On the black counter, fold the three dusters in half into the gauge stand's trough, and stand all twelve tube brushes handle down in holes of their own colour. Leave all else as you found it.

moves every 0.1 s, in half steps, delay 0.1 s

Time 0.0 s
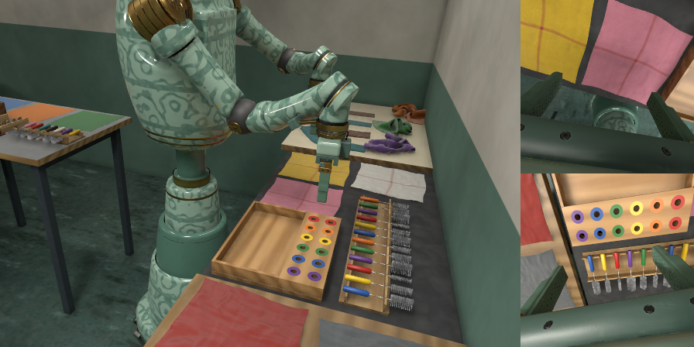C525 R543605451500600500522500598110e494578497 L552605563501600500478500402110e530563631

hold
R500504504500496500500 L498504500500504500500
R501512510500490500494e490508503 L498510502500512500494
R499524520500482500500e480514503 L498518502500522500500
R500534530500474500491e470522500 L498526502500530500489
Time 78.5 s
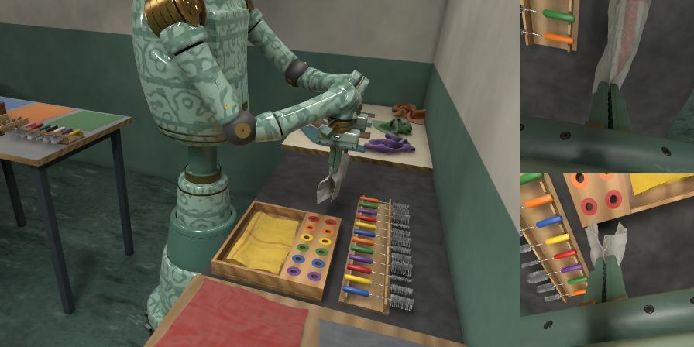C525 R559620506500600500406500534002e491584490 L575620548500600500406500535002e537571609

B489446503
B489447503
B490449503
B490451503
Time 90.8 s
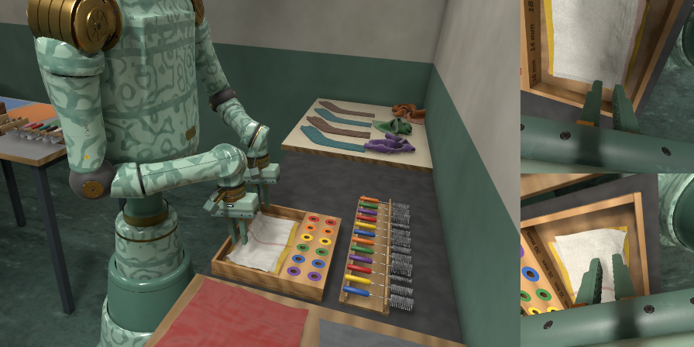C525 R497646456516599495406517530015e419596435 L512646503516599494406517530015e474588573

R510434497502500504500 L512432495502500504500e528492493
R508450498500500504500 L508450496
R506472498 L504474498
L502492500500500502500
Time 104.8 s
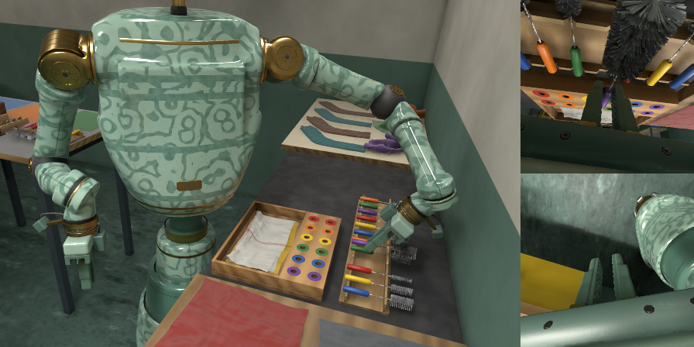C525 R414655420502599486482514597015e369613485 L576645454447584515462492408013e590567509

L493484488480518493500
L493482486477520491500
L493482484475520491500
L493484484474520491500
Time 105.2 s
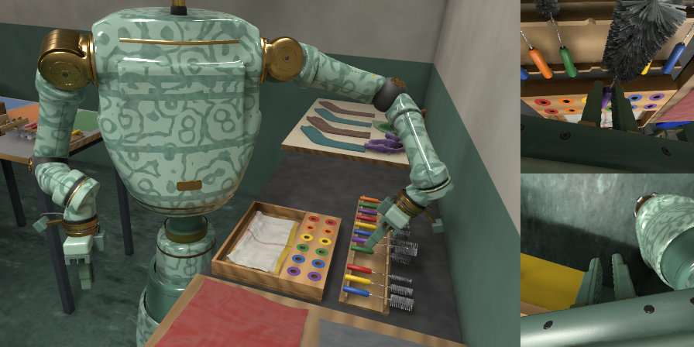C525 R414655420502599486482514597015e369613485 L575642451454588508450482415013e591562512

L493486484471522490500
L491486484471524490500
L491486484471524490500
L491488482471522490500
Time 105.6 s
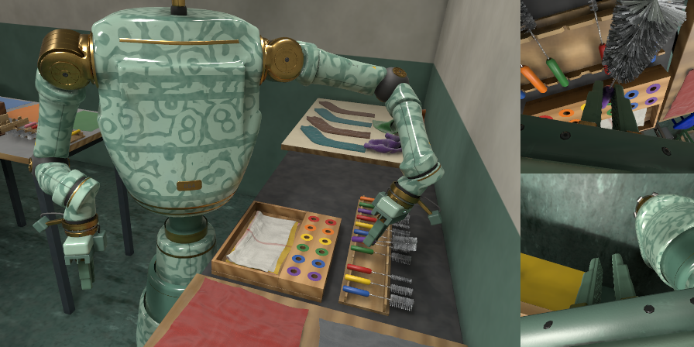C525 R414655420502599486482514597015e369613485 L573639448461592497435470430013e592556515

L489490483471522490500
L489490483471524490500
L489490485471524490500
L487492487474522491500
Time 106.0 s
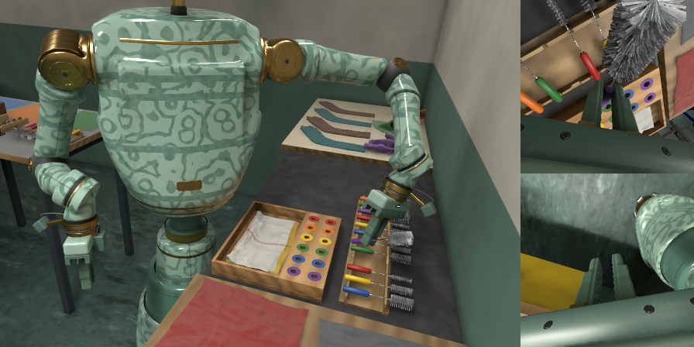C525 R414655420502599486482514597015e369613485 L571636444467593483422463449013e592550517

L487492487474522491500
L487494487475520491500
L485496487475518491500
L481498489475518491500
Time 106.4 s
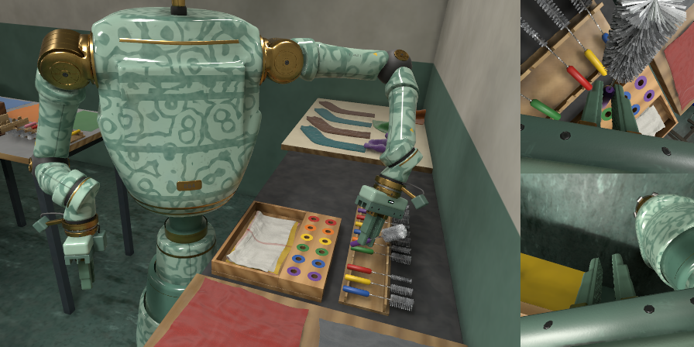C525 R414655420502599486482514597015e369613485 L568635441470591470413462470013e592545518

L478498493475520491500
L472498496475520491500
L464498496475520491500
L458496496475520489500
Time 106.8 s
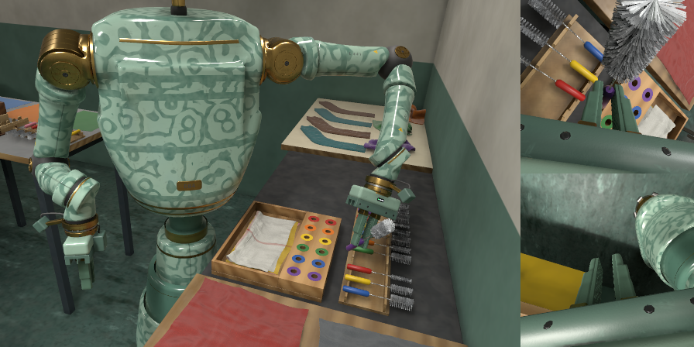C525 R414655420502599486482514597015e369613485 L565635439471587460408464488013e592543518

L452498499475522489500
L448496501474522491500
L446496503474522491500
L446496503475522491500
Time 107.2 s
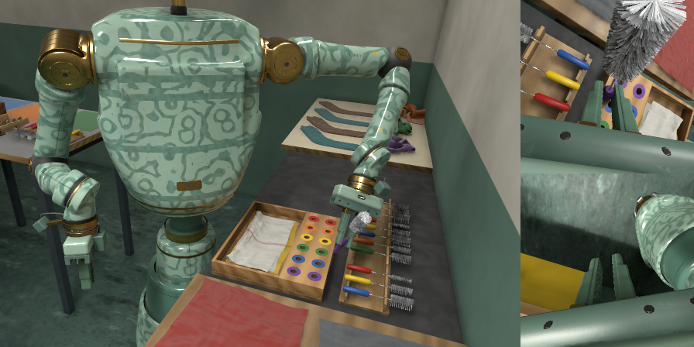C525 R413655420502599486482514597015e369613485 L554634438470580447405472511013e592544519

L444498501475520491500
L446498501477520491500
L448496501477520491500
L452496501478518493500
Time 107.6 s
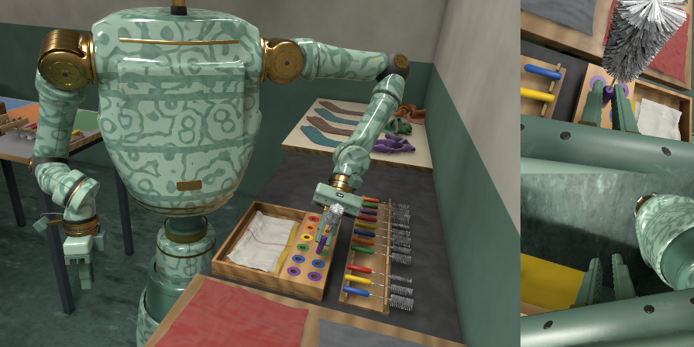C525 R414655420502599486482514597015e369613485 L542634439467572439406481529013e592548519

L458496498480516493500
L464496496484514493500
L470498496486512493500
L476502495488510495500
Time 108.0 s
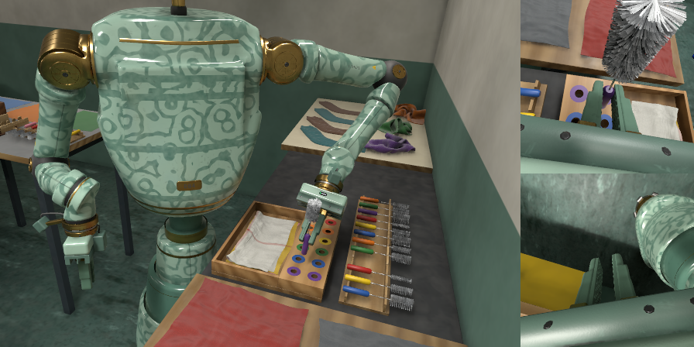C525 R414655420502599486482514597015e369613485 L533633438463564433410492542013e591554519

L482506493490508497500
L485514491492506498500
L489522489494506498500
L493522490496504498500
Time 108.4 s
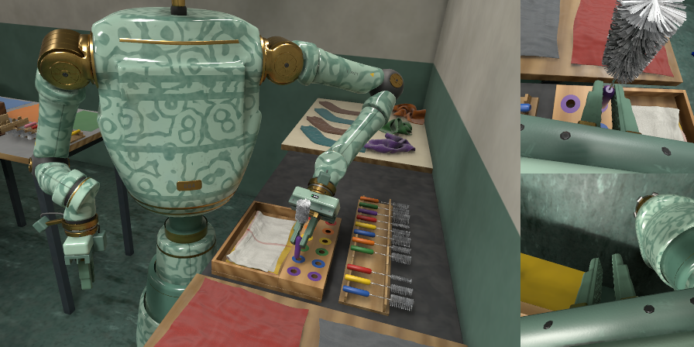C525 R413655420502599486482514597015e369613485 L529634437461560431412497548013e590560519

L496516494498502498500
L498508498
hold
hold
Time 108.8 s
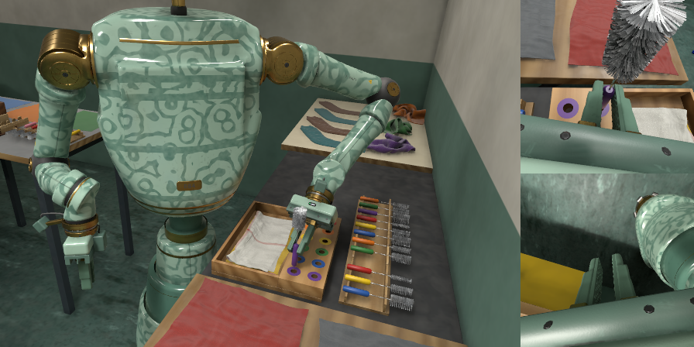C525 R414655420502599486482514597015e369613485 L528638435460559430413500550013e589564519

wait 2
L500504500
L500506500
L500510500
L500512500498500500500
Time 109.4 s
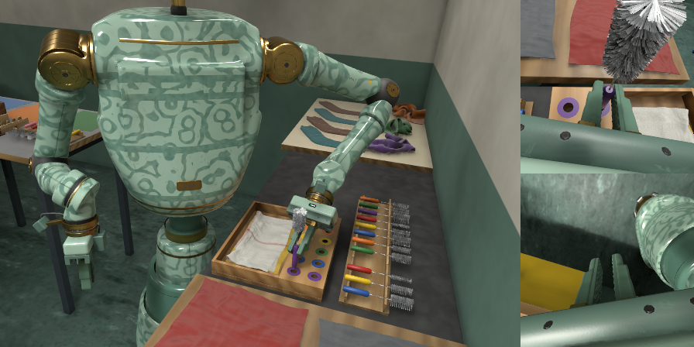C525 R413655420502599486482514597015e369613485 L528639435460559430413500550013e589565519

L500514500
L500514500
L498512500
L498512500
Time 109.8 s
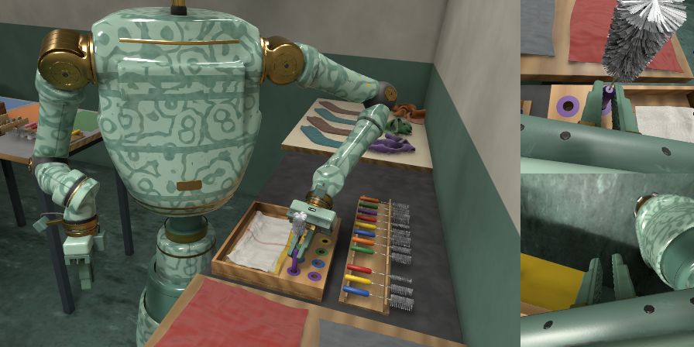C525 R414655420502599486482514597015e369613485 L528642435460558429413500550013e587568520

L500514502
L502514502
L500510500
L500508500
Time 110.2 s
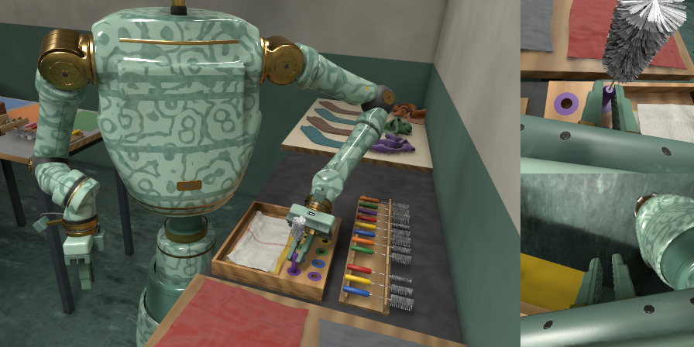C525 R414655420502599486482514597015e369613485 L528645435460558430413500550013e586570520

L500504500
hold
hold
L500504500
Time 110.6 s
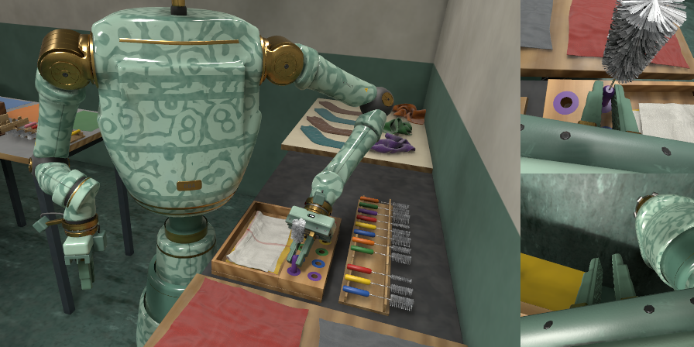C525 R414655420502599486482514597015e369613485 L528646435460558429413500550013e586571520

L500510500
L500514500
L500512502
L500508502
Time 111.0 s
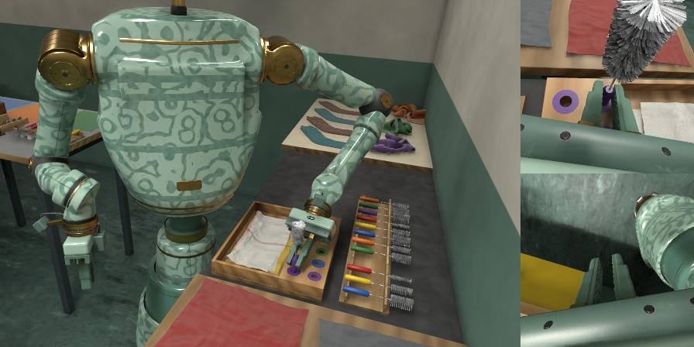C525 R414655420502599486482514597015e369613485 L528648435460558429413500550013e585573520

L500502500
hold
hold
L500498500500500500513
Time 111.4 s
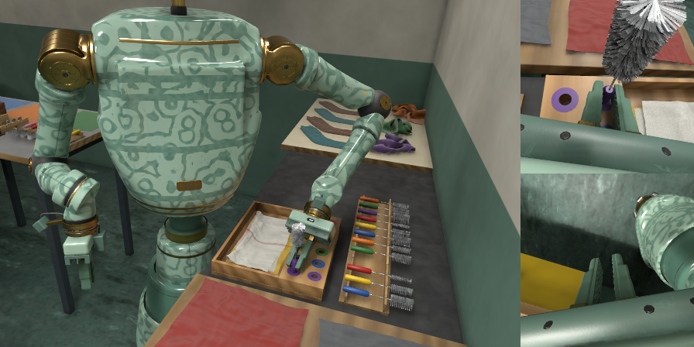C525 R413655420502599486482514597015e369613485 L528649435460558429413500550013e585573521

hold
hold
hold
hold
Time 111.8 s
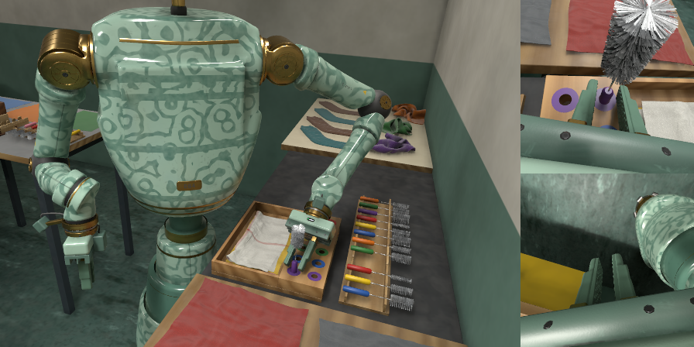C525 R413655420502599486482514597015e369613485 L528649435460558430413500550026e585573520

hold
hold
hold
hold
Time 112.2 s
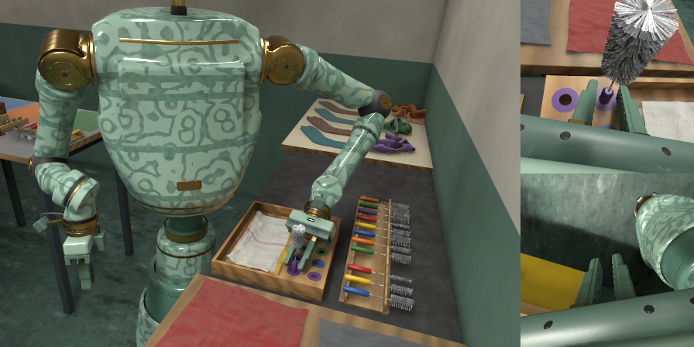C525 R414655420502599486482514597015e369613485 L528649435460558429413500550026e585573520

hold
hold
hold
hold
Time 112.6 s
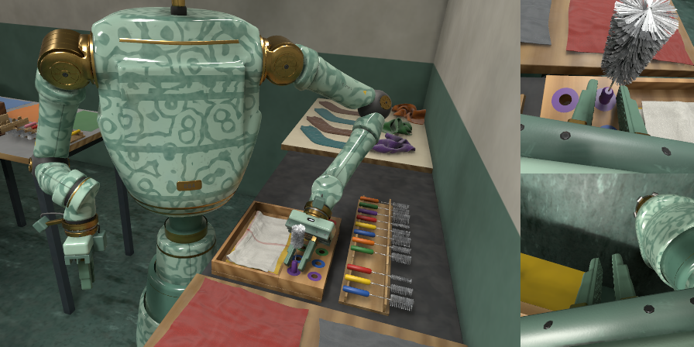C525 R414655420502599486482514597015e369613485 L528649435460558430413500550026e585573520

Le493508512
Le489514519
Le489514519
Le489512517
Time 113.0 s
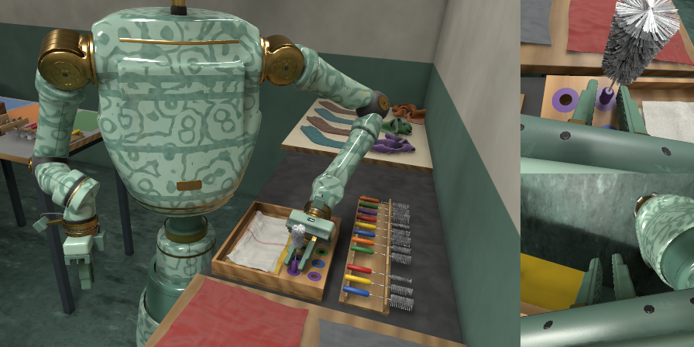C525 R414655420502599486482514597015e369613485 L528649435460558430413500550026e584575523

Le487512517
Le487512517
Le487514517
Le487514517
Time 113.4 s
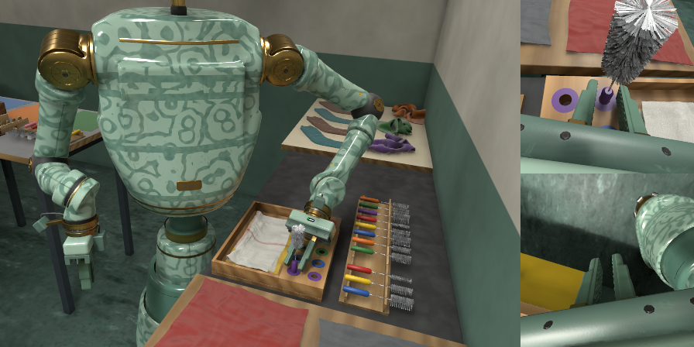C525 R413655420502599486482514597015e369613485 L528649435460558430413500550026e581577526

Le485514517
Le483516519
L498500500e479518521
Le477520523
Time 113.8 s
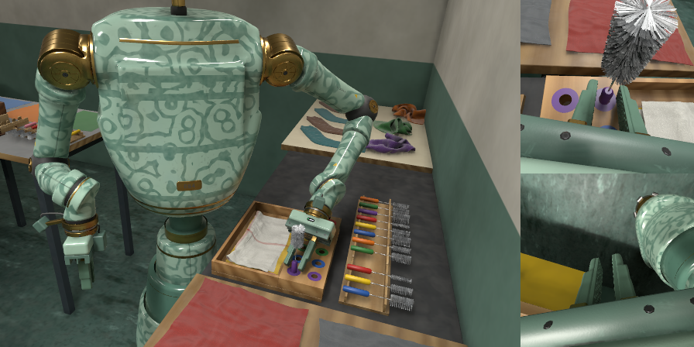C525 R414655420502599486482514597015e369613485 L528649435460558430413500550026e578580530

Le471524526
Le462530532
L500500500e452536535
Le440542537
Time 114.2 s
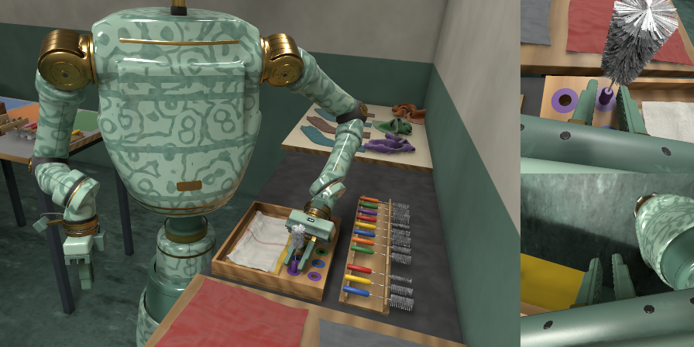C525 R414655420502599486482514597015e369613485 L528649435460558430413500550026e572585535

Le428548538
L500496506e445530529
L503490510e479504519
L509484516
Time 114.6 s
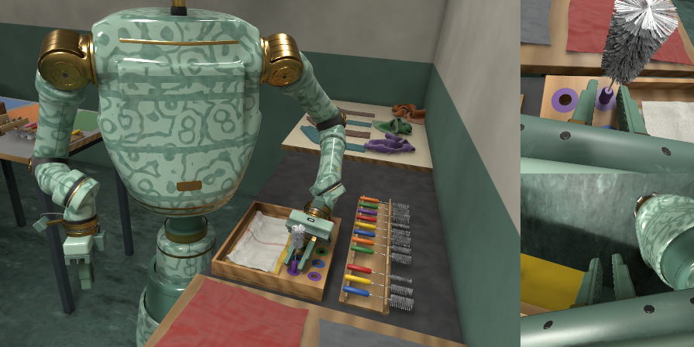C525 R413655420502599486482514597015e369613485 L528648435459558430413500550026e560593542

R500500500 L513480521
L513478523
L515478525
L517480525
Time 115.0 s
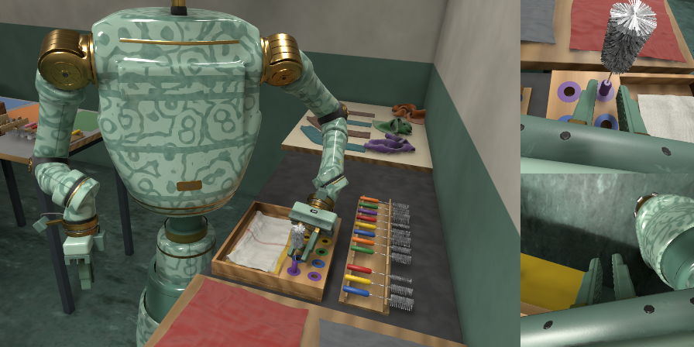C525 R413655420502599486482514597015e369613485 L530645439460558430413500550026e562588546

L519484525502498500500
L523486525504496502500
L527488527506494504500
L531488526510492505500e513460515
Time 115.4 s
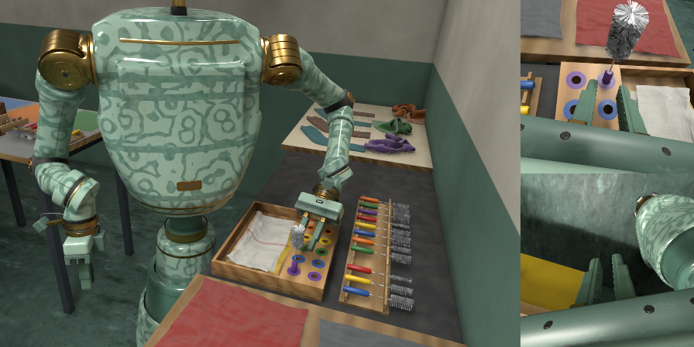C525 R413655420502599486482514597015e369613485 L534641444460559430413499549026e566579549

L535488526514490505500
L538488528516486505500
L540490528518484507500e499470518
L543492526523482509500e491482521
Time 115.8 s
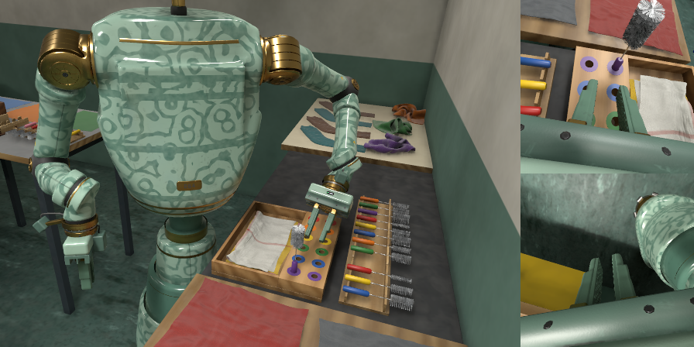C525 R413655420502599486482514597015e369613485 L542638451463564433409491541026e569570552

L547492525525480509500e487490519
L548492527525478509500e489488517
L548492529526478509500e493488512
L548494529529478510500e491498511
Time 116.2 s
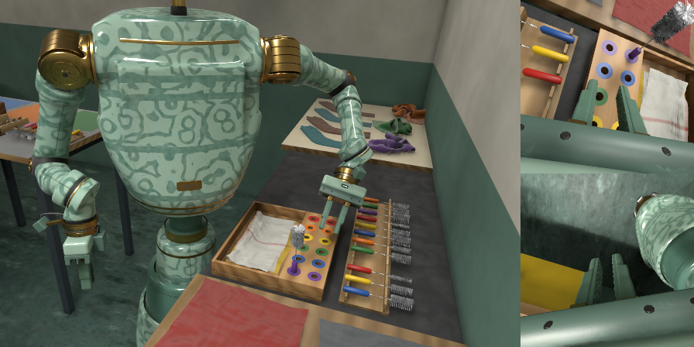C525 R413655420502599486482514597015e369613485 L552636457468573440406479525026e567566556

L548496531529476510500e488504509
L548496531529476510500e492506504
L546496532529478510500e496508500
L544496532529478510500e502502498
